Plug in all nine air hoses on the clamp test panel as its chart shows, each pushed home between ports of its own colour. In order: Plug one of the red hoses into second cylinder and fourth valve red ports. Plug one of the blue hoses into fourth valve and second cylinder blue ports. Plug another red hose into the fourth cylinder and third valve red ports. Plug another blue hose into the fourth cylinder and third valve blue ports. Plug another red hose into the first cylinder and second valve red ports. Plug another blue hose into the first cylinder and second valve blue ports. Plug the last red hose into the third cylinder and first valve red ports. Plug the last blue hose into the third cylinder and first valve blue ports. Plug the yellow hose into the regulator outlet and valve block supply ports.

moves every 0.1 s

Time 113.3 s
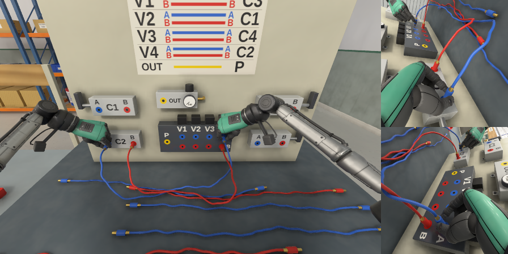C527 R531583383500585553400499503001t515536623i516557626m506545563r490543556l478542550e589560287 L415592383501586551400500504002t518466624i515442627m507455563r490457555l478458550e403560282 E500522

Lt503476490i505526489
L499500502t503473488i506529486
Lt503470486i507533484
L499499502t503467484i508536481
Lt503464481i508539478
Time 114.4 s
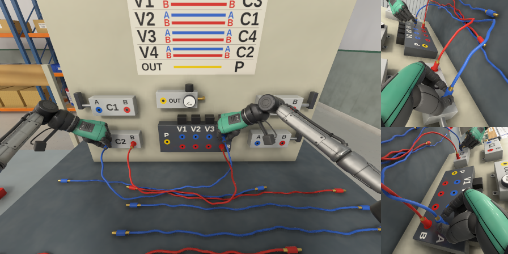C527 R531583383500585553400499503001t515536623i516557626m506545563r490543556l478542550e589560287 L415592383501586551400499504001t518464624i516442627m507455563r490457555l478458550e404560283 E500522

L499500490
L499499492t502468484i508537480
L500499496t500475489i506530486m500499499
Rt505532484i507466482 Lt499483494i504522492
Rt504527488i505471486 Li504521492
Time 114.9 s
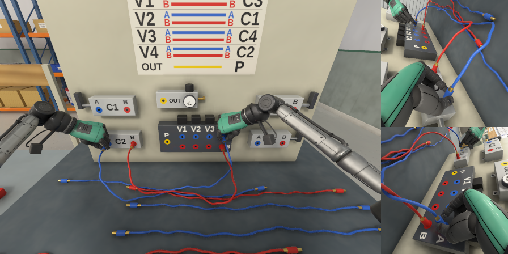C527 R531583383500585553400499503001t515535624i516557626m506545563r490543556l478542550e589560286 L414592380501586551400500503002t517466624i516442627m507454562r490457555l478458550e400562279 E500522

Rt505530486i507468484 L501500500
Rt505533484i507465481 Lm500501500
Rt505535482i507463479
L501501501499500500500t504482494i498521491
Ri508464479 L502502503497500500500
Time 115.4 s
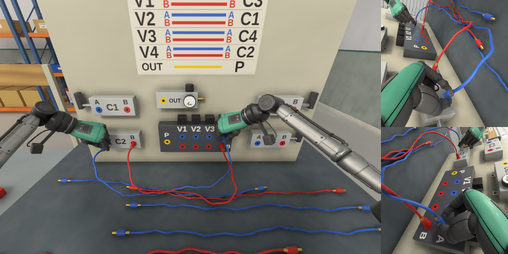C527 R531583383500585553400499503001t515535624i516557626m506545563r490543556l478542550e589560287 L415592380501587550400500503001t513465624i522443627m507455562r490457555l478458550e401562280 E500522

L501502504t506482494m500500501
L500500505
L500500505t507481493
L501499505
hold
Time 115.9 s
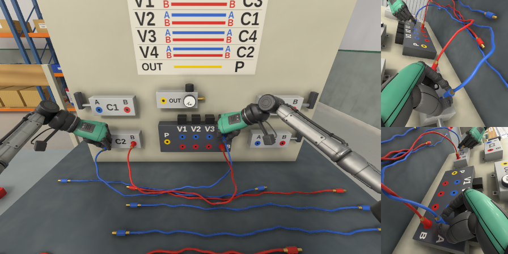C527 R531583383500585553400499503001t515535624i516557626m506545563r490543556l478542550e589560287 L415593383502588548400500504002t516466624i522443627m507455563r490457555l478458550e404560283 E500522

L500499503t507478492i499525489l500500501
Lt507474489i500529486
Lt507471487i502532484
Lt505467485i506534483
Lt502466484i507534482
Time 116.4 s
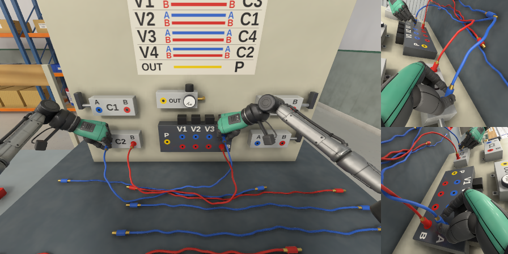C527 R531583383500585553400499503001t515535624i516557626m506545563r490543556l478542550e589560287 L415592383502587548400500504001t523464624i516442627m507455563r490457555l478458551e405559284 E500522

L499501501t500464482i508538479
L499501497i509539478
L499501492t499466482
L500500493t498467484i508537480
Lt496475489i506530486m500500499l501500499
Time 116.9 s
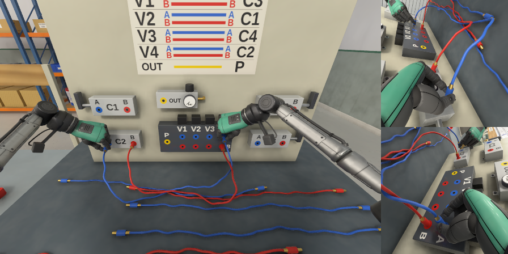C527 R531583383500585553400499503001t515535624i516557626m506545563r490543556l478542550e590560287 L415593381501587549400500503000t523464624i516442627m507455563r490457555l478458551e402561281 E500522

L501499499t494483493i504522491
Lt494484494i504521492
hold
Lt498482494
Lt502482494i498522491l500500501
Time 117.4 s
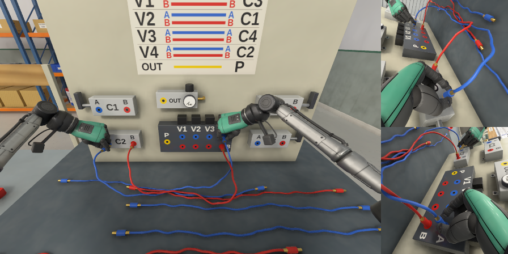C527 R531583383500585553400499503001t515535624i516557626m506545563r490543556l478542550e589560287 L415593380501587549400500503001t513465624i523443627m507455562r490457555l478458550e402562281 E500522

L500500500
Lt507482494m500500501
Lt510483494i492520491
hold
Lt514486495i494520490
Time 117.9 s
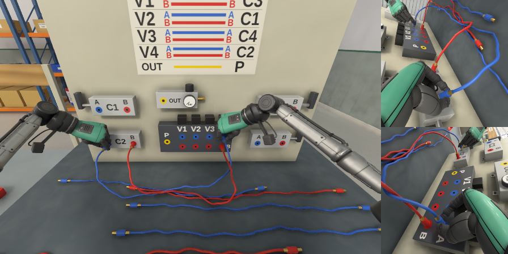C527 R531583383500585553400499503001t515535624i516557626m506545563r490543556l478542550e589560286 L415593380501587549400500503000t509464623i518444627m507455563r490457555l478458551e402562281 E500522

Li502519492
Lt510479492i503516494
Lt504478492
Lt495487495i501514494
hold
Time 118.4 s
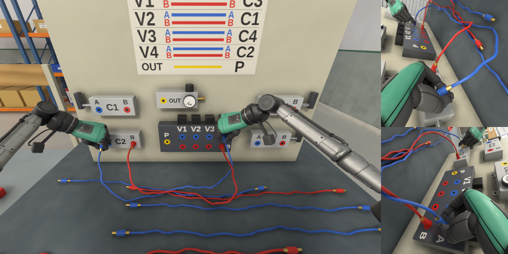C527 R531583383500585553400499503001t515535624i516557626m506545563r490543556l478542550e589560286 L415593380501587549400500503000t520460623i517451625m507455563r490457555l478458551e402562281 E500522

hold
Lt498483493i503518491
Lt499480491i504521489
Lt499487495i503514494
Lt499486495
